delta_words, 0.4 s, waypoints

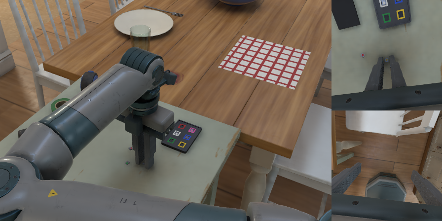R 642 468 655, 0 100 0, 88 0 -47, 128. L -38 653 594, 0 100 0, 84 0 -54, 16. Camera 666, 1 64 77, 100 -2 0

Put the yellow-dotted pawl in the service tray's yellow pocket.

R right 0 tipaway 0 L up 1 close 16
